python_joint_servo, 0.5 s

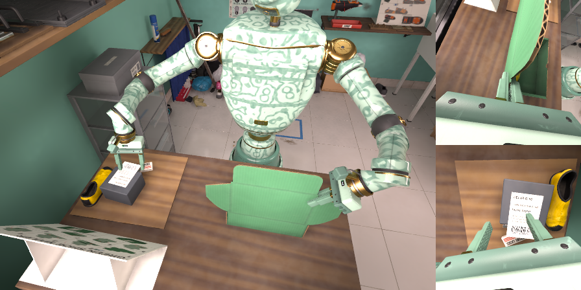R joints 34 60 -21 97 96 -108 36, 491 -453 133, 22 0 -98, 25 -97 5, 70. L joints 67 35 -44 75 127 -106 -26, 576 175 222, 2 -65 -76, -100 -1 -1, 3. Torso joints 326. Base. Camera 1017 1 838, -70 -16 -70, -21 98 -1
right.servo_j([0.596, 1.054, -0.361, 1.688, 1.674, -1.892, 0.628])
right.gripper.move(0.070)
left.servo_j([1.173, 0.607, -0.760, 1.301, 2.218, -1.856, -0.458])
left.gripper.move(0.003)
torso.move(0.326)
base.move(0.000, 0.000, 0.000)

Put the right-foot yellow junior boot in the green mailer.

right.servo_j([0.731, 1.031, -0.313, 1.199, 1.643, -1.833, 0.380])
left.servo_j([1.173, 0.606, -0.761, 1.300, 2.217, -1.856, -0.458])
left.gripper.move(0.000)
